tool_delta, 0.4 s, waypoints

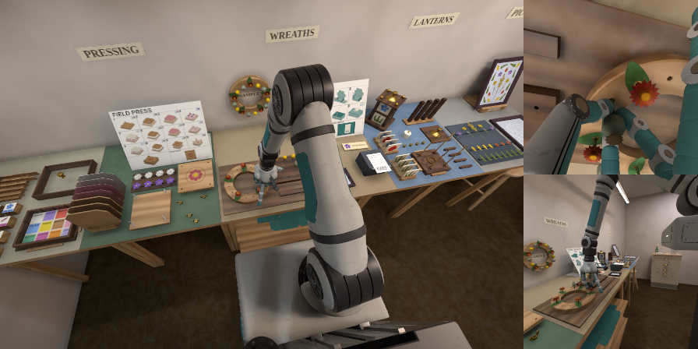R 12 880 539, -6 100 3, -87 -7 49, 4, tips 0 -9 146, 106 -35 135, 7 9 146, -6 8 146, -109 -35 133. Base. Camera 942, 0 83 56, 100 0 0

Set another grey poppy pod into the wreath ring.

R500499509500500500498t500501500i500500500m498499499r501499499l500500500 B500500500
